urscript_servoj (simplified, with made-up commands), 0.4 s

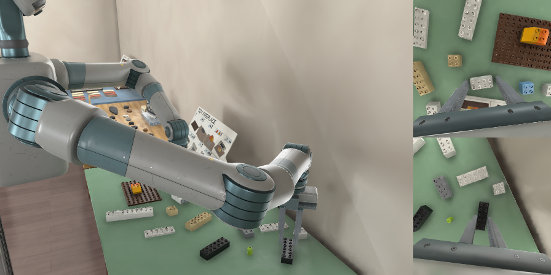R joints 66 47 -76 83 -105 84 -11, 657 -372 52, 0 0 -100, 72 -70 0, 29. L joints 87 22 -118 107 78 -63 -84, 520 76 22, 0 0 -100, -13 99 0, 80. Torso joints 724. Base. Camera 19 -996 675, 47 81 -34, 86 -50 0
right: servoj([1.1526, 0.8271, -1.3301, 1.4440, -1.8395, 1.4637, -0.2007])
right: rq_move(196)
left: servoj([1.5205, 0.3812, -2.0658, 1.8623, 1.3608, -1.0976, -1.4643])
left: rq_move(95)
set_torso([0.724])
set_base([0.000, 0.000, 0.0000])

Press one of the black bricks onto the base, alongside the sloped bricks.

left: servoj([1.5195, 0.3838, -2.0651, 1.8647, 1.3580, -1.0945, -1.4637])
left: rq_move(150)
